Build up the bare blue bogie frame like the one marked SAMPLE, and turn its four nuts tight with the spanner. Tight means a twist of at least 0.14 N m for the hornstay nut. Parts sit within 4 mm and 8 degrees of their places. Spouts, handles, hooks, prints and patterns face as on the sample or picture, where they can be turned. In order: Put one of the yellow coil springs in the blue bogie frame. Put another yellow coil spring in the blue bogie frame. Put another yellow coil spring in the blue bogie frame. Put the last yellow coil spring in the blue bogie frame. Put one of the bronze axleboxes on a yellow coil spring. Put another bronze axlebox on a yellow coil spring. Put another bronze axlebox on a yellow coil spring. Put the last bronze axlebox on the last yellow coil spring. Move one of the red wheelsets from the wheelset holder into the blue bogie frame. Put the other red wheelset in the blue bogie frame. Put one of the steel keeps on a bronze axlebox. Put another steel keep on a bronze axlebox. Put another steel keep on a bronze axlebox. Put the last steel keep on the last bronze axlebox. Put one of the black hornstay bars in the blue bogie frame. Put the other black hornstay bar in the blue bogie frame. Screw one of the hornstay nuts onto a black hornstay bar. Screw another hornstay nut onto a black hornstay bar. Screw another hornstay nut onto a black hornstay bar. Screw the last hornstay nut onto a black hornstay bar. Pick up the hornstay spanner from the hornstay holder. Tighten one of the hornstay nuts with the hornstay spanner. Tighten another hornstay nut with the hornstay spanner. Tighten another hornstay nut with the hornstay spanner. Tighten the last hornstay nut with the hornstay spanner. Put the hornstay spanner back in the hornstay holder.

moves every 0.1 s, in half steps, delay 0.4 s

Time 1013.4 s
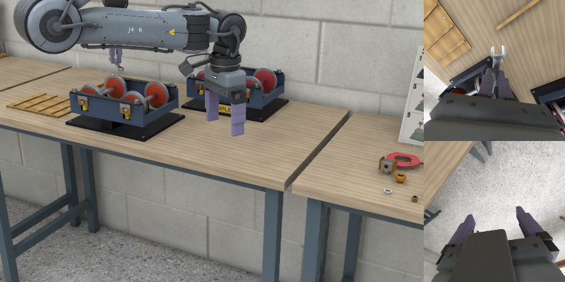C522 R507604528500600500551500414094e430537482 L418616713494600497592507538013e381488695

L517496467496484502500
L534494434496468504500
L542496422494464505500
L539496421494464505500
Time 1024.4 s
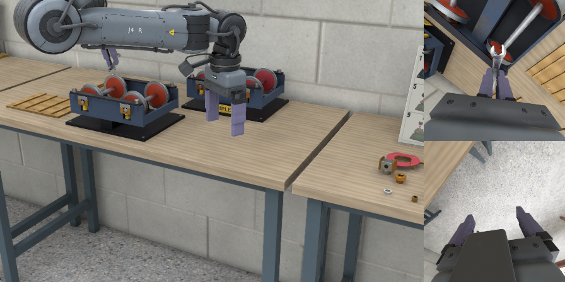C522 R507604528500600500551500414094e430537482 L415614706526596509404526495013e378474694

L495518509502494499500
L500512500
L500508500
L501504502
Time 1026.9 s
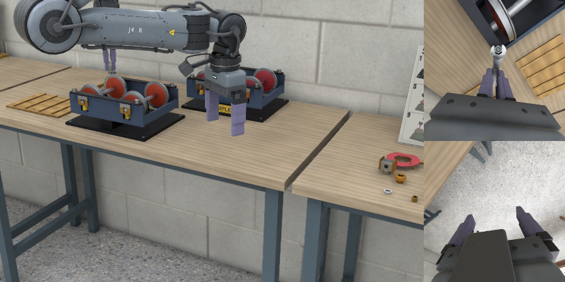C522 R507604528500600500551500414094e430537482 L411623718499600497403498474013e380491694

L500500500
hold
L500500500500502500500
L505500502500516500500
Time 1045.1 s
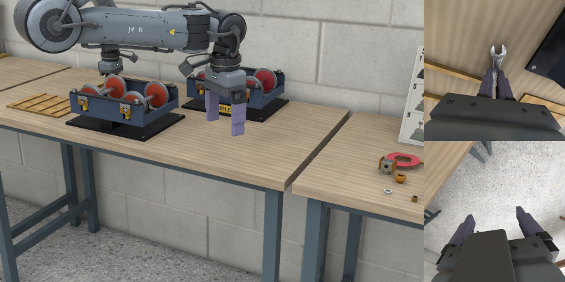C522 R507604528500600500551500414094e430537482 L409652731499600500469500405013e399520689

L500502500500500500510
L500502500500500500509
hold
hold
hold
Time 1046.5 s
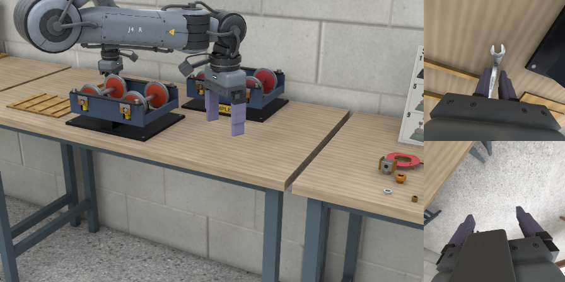C522 R507604528500600500551500414094e430537482 L409647731499600500469500405022e395514691

L500444500
L500462500
L499478498
L501490497
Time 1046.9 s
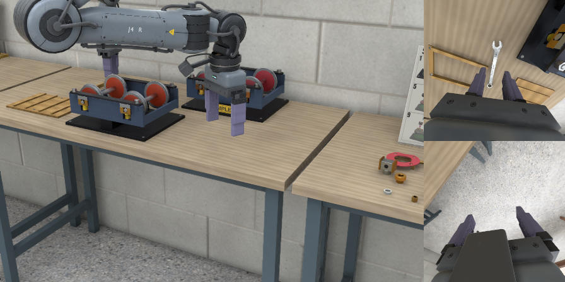C522 R507604528500600500551500414094e430537482 L409629731499600501469500405052e386498695

hold
hold
hold
hold
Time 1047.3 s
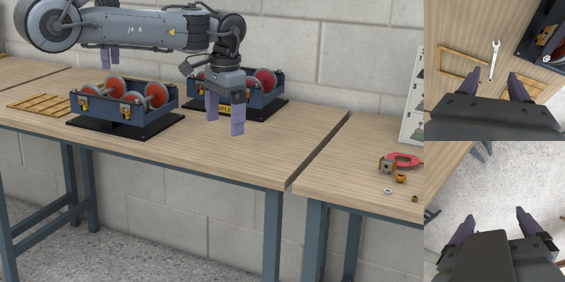C522 R507604528500600500551500414094e430537482 L409623731499600500469500405060e384493695

hold
hold
hold
hold
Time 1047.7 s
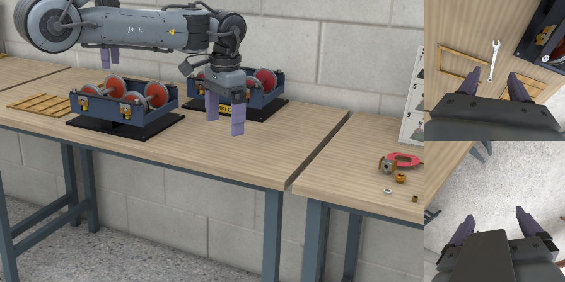C522 R507604528500600500551500414094e430537482 L409623731499600500469500405060e384493695

hold
hold
hold
hold
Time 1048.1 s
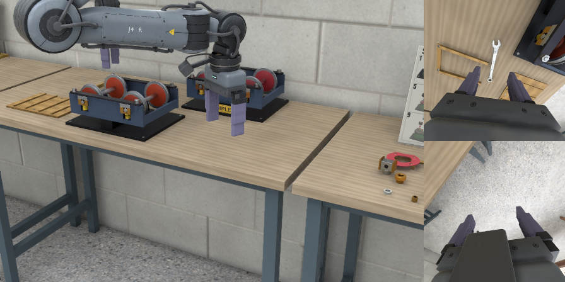C522 R507604528500600500551500414094e430537482 L409623731499600500469500405060e384493695

done
